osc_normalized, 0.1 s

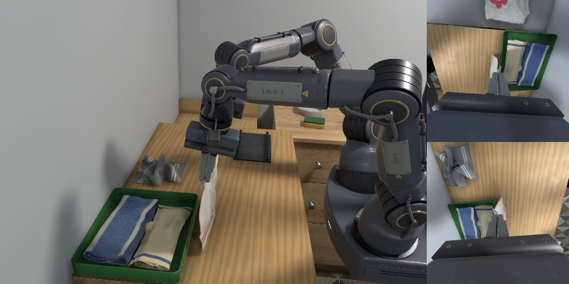R 518 32 235, 14 0 -99, -99 1 -14, 2. L 520 241 235, 14 0 -99, 99 -1 14, 2. Base. Camera 418 987 706, 10 -88 -46, -99 -13 2

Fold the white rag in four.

[0.010, -0.003, -0.020, 0.005, -0.014, 0.001, 0.94, 0.008, 0.002, -0.021, -0.002, -0.010, 0.000, 0.94, 0.000, 0.000, 0.000]
